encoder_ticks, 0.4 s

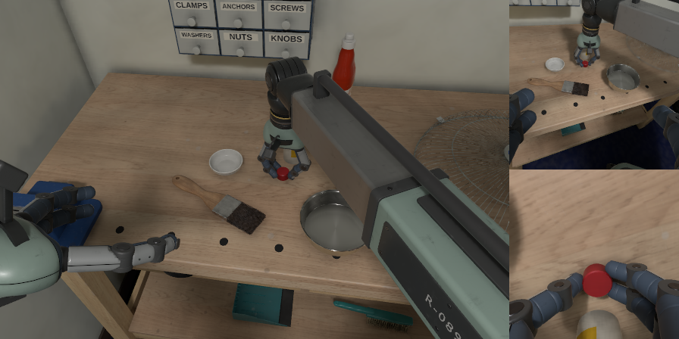R joints 25 85 207 0 -85 -46, 616 -436 18, 0 0 -100, 94 35 0, 19, tips 0 -17 145, 12 18 146, -12 19 146. L joints -4 106 36 54 -89 28, 520 -58 309, 14 -82 -56, -97 -23 11, 113, tips 0 66 146, 12 -64 147, -12 -64 147. Torso joints 686. Camera 237 -2 643, 50 -46 -73, -71 -71 -4
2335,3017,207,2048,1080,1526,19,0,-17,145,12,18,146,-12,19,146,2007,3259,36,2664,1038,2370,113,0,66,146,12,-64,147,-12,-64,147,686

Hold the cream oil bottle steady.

2336,3046,210,2049,1045,1465,4,0,-1,138,12,6,141,-12,5,141,1923,3161,20,2780,1217,2252,89,0,55,146,12,-49,147,-12,-49,147,686
